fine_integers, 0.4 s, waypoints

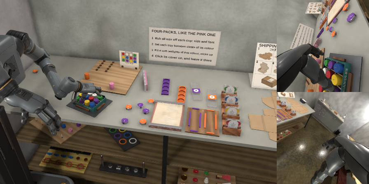R 494 -341 1317, 0 0 -100, 100 0 0, 96, tips 17 -13 122, 29 106 123, 6 107 125, -18 107 121. L 367 337 910, -17 44 -88, -84 -53 -10, 96, tips 17 12 122, 29 -102 125, 6 -106 125, -13 -41 66. Base. Camera 935 -900 1883, -17 79 -58, 98 19 -3
49445,-34064,131707,-22224,-22204,1,9600,1683,-1269,12194,2906,10596,12350,560,10700,12461,-1797,10679,12108,36749,33715,90961,-24444,13083,5282,9600,1723,1151,12237,2869,-10245,12468,560,-10557,12480,-1315,-4065,6649,0,0,0

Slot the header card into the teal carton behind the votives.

49449,-34039,131712,-22225,-22207,5,9600,1682,-1267,12195,2905,10593,12350,560,10697,12462,-1797,10676,12109,38149,39727,93232,-25177,11888,4694,6537,1728,-669,12345,2688,-8569,12451,560,-8634,12430,-1334,-4063,6661,-1,3,-2
